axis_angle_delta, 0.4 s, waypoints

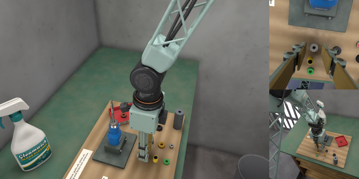R 676 -19 61, 0 0 -100, 0 -100 0, 44. Camera 555 454 727, 25 -74 -62, -95 -32 0

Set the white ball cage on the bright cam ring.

position: 0.0 0.0 -1.3; gripper: 4.4
